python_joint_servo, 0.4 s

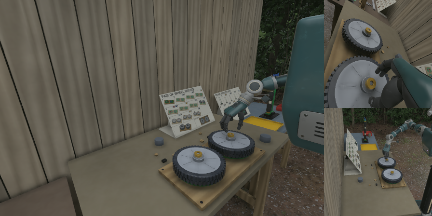R joints 18 85 -41 116 102 -42 -47, 399 -270 139, 1 0 -100, 47 88 0, 57, tips 12 11 124, 24 84 125, 7 84 125, -10 40 62, -21 38 56. Torso joints 775. Base. Camera 23 437 501, 77 -56 -31, -60 -80 -5
arm.servo_j([0.316, 1.479, -0.708, 2.018, 1.779, -0.740, -0.814])
arm.gripper.move(0.057)
arm.move_thumb(0.012, 0.011, 0.124)
arm.move_index(0.024, 0.084, 0.125)
arm.move_middle(0.007, 0.084, 0.125)
arm.move_ring(-0.010, 0.040, 0.062)
arm.move_little(-0.021, 0.038, 0.056)
torso.move(0.775)
base.move(0.000, 0.000, 0.000)

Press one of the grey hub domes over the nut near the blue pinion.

arm.servo_j([0.282, 1.684, -0.747, 1.882, 2.247, -0.791, -1.328])
arm.gripper.move(0.073)
arm.move_thumb(0.014, 0.003, 0.124)
arm.move_index(0.023, 0.090, 0.125)
arm.move_middle(0.007, 0.091, 0.126)
arm.move_ring(-0.010, 0.040, 0.065)
arm.move_little(-0.021, 0.038, 0.058)
